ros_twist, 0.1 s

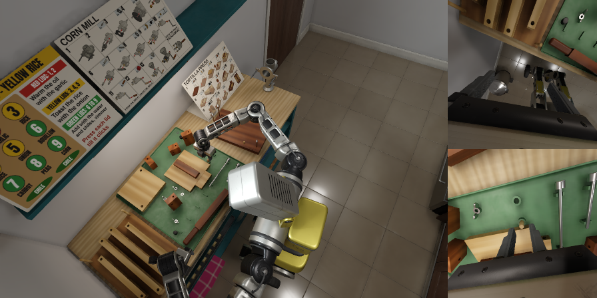R 497 -208 72, 1 -1 -100, -99 15 -1, 28. L 311 329 216, 0 0 -100, 0 -100 0, 110. Base. Camera 45 290 1279, 28 -41 -87, -91 -41 -9

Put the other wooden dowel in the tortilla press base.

right_twist: {linear: {x: 0.000, y: 0.000, z: 0.000}, angular: {x: 0.00, y: 0.00, z: 0.00}}
right_gripper: {position: 0.028}
left_twist: {linear: {x: 0.000, y: 0.000, z: 0.000}, angular: {x: 0.00, y: 0.00, z: 0.00}}
left_gripper: {position: 0.110}
cmd_vel: {linear: {x: 0.000, y: 0.000}, angular: {z: 0.00}}
